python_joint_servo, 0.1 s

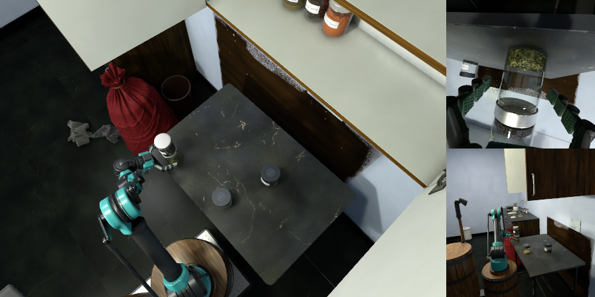R joints -83 44 149 -69 96 92, 517 512 68, 90 -22 -36, 24 97 0, 115. Camera 434 -140 1460, 20 33 -92, 76 -65 -7
arm.servo_j([-1.446, 0.765, 2.599, -1.196, 1.681, 1.614])
arm.gripper.move(0.115)

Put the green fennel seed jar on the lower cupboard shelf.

arm.servo_j([-1.441, 0.770, 2.605, -1.201, 1.674, 1.618])
arm.gripper.move(0.075)
